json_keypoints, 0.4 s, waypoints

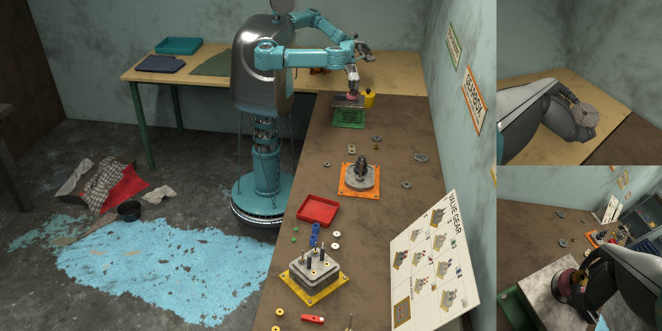R 452 -4 151, 1 0 -100, 29 -96 0, 13, tips 16 27 107, 19 65 108, 6 45 63. L 521 356 197, 67 -22 -71, -32 -95 -1, 35, tips 15 -12 124, 15 -79 125, 7 -45 63. Base. Camera 458 -1973 1086, -23 78 -58, 97 24 -5
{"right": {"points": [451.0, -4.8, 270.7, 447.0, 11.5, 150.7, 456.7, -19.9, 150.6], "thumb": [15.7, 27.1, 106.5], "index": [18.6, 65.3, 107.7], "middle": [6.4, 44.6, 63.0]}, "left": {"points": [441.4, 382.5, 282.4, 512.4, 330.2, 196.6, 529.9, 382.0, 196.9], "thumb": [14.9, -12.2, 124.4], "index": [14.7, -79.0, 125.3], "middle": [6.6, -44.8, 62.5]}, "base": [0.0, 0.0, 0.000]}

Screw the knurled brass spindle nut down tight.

{"right": {"points": [450.0, -4.5, 271.7, 448.2, 4.8, 151.6, 452.9, -14.7, 151.7], "thumb": [19.3, 34.9, 103.5], "index": [19.4, 57.1, 104.4], "middle": [6.4, 44.6, 62.9]}, "left": {"points": [441.1, 382.0, 283.6, 514.6, 336.8, 197.9, 527.3, 374.4, 198.1], "thumb": [16.4, -31.4, 121.5], "index": [17.3, -60.1, 122.3]}, "base": [0.0, -0.1, 0.000]}
